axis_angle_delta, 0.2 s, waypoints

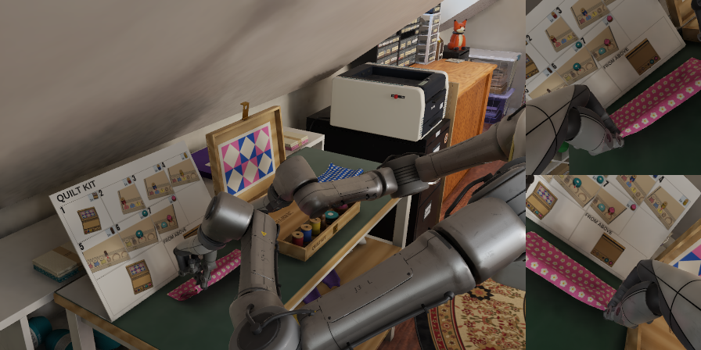R 669 25 59, -4 0 -100, 100 -6 -4, 0, tips 18 47 134, 17 62 135, 7 48 70, -11 45 61. L 680 230 60, -4 0 -100, -100 6 4, 0, tips 17 -43 135, 18 -58 136, 7 -48 68, -11 -45 61. Base. Camera 30 950 738, 51 -76 -40, -83 -56 0

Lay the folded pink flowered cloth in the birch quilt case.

right position: 0.1 0.0 0.2; rotation: 0.53 -0.85 0.00 0.4; thumb: 0.4 3.5 -1.9; index: 0.7 -3.4 -1.8; middle: 0.0 0.1 -0.2; ring: 0.0 0.2 -0.1
left position: 0.1 -0.1 0.2; thumb: 0.5 -3.8 -2.0; index: 0.8 3.9 -2.2; middle: 0.0 0.0 0.0; ring: 0.0 -0.2 -0.1
base: 0.0 0.0 0.0
